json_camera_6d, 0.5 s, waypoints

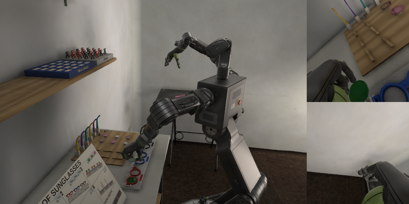R 138 -263 1690, -1 94 34, -77 -23 60, 96, tips 15 -12 123, 21 106 124, 4 106 125, -13 107 122, -28 104 102. L -116 319 1266, -2 94 34, 98 8 -16, 25, tips 16 -20 106, 16 -74 107, 7 -45 65, -10 -42 57, -22 -41 52. Base. Camera 782, 1 -94 -34
{"right": {"position": [0.138, -0.263, 1.690], "rotation": [-0.638, 0.256, -0.726, -0.770, -0.226, 0.597], "gripper": 0.096, "thumb": [0.015, -0.012, 0.123], "index": [0.021, 0.106, 0.124], "middle": [0.004, 0.106, 0.125], "ring": [-0.013, 0.107, 0.122], "little": [-0.028, 0.104, 0.102]}, "left": {"position": [-0.116, 0.319, 1.266], "rotation": [0.177, -0.331, 0.927, 0.984, 0.076, -0.161], "gripper": 0.025, "thumb": [0.016, -0.020, 0.106], "index": [0.016, -0.074, 0.107], "middle": [0.007, -0.045, 0.065], "ring": [-0.010, -0.042, 0.057], "little": [-0.022, -0.041, 0.052]}, "base": [0.000, 0.000, 0.000]}

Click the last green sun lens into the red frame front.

{"right": {"position": [0.138, -0.263, 1.690], "rotation": [-0.638, 0.257, -0.726, -0.770, -0.226, 0.597], "gripper": 0.096, "thumb": [0.015, -0.012, 0.123], "index": [0.021, 0.106, 0.124], "middle": [0.004, 0.106, 0.125], "ring": [-0.013, 0.107, 0.122], "little": [-0.028, 0.104, 0.102]}, "left": {"position": [-0.094, 0.352, 1.218], "rotation": [0.177, -0.331, 0.927, 0.984, 0.073, -0.161], "gripper": 0.010, "thumb": [0.016, -0.023, 0.105], "index": [0.017, -0.071, 0.106], "middle": [0.007, -0.045, 0.065], "ring": [-0.011, -0.042, 0.057], "little": [-0.021, -0.041, 0.052]}, "base": [0.000, 0.000, 0.000]}
